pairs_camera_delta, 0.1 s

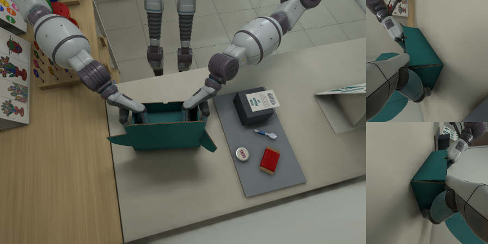R -181 48 829, 3 97 25, 100 -4 5, 6, tips 22 46 152, 30 72 153, 6 73 154. L 57 27 851, 14 95 27, 99 -15 4, 3, tips 19 -46 152, 28 -70 153, 5 -71 153. Base. Camera 1633, 4 -40 -92

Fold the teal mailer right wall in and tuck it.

R: position x=-1 y=+6 z=+12 rotation rx=-4.1 ry=-0.2 rz=-1.0 grip=-6 thumb thumb_x=+0 thumb_y=+7 thumb_z=-2 index index_x=+0 index_y=-3 index_z=-1 middle middle_x=+0 middle_y=-1 middle_z=-1 | L: position x=+1 y=+4 z=+7 rotation rx=-0.9 ry=+0.5 rz=+0.2 grip=-3 thumb thumb_x=+5 thumb_y=-27 thumb_z=-11 index index_x=+0 index_y=+16 index_z=-6 middle middle_x=+1 middle_y=+9 middle_z=-4 | base forward=+0 left=+0 turn_left=+0.0
